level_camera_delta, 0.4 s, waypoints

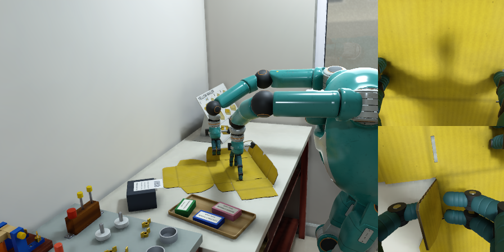R 88 650 1553, 0 100 0, 3 0 -100, 17, tips 0 -24 130, 12 11 131, -12 11 131. L 172 676 1410, -4 100 0, 9 1 -100, 126, tips 0 76 145, 12 -74 146, -12 -74 146. Base. Camera 693, -2 30 95, 100 7 0

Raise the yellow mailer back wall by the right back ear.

R499502501500500500488t500509498i500494498m500494498 L504519497496502500491t500486504i500521506m500501500
